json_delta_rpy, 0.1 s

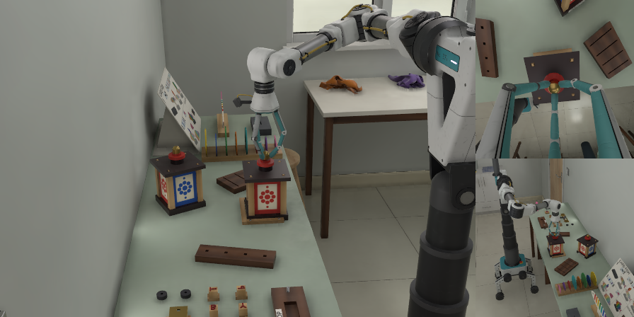R 399 -447 203, -1 -1 -100, -60 -80 1, 20, tips 0 -17 199, 13 8 199, -14 8 199. Base. Camera 554 1106 872, -4 -92 -40, -100 6 -3

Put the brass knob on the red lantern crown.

{"arm": {"grip": 0.12, "thumb": {"thumb_x": 0.0, "thumb_y": -2.0, "thumb_z": 0.5}, "index": {"index_x": 2.7, "index_y": 1.7, "index_z": 0.7}, "middle": {"middle_x": -2.6, "middle_y": 1.7, "middle_z": 0.7}}}
